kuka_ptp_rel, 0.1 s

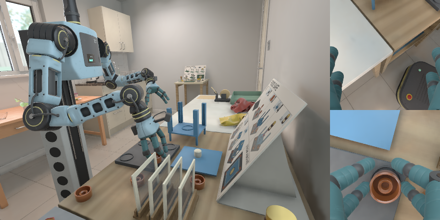R joints -8 20 8 113 19 -87 100, 432 -351 53, 32 -5 -95, -16 -99 0, 19, tips 19 -19 129, 19 15 128, -19 28 131, -19 -27 131. L joints -9 40 -8 123 -112 68 -127, 404 145 130, 28 -65 -71, -89 -46 7, 112, tips 19 66 131, 19 -66 131, -19 -66 131, -19 66 131. Torso joints 770. Base. Camera 473 -875 349, -2 96 -26, 100 1 -6

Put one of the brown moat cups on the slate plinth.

R: PTP_REL {A1 -0.14, A2 -0.04, A3 0.04, A4 -0.47, A5 -0.01, A6 0.58, A7 -0.20}
R: GRIP(18.6)
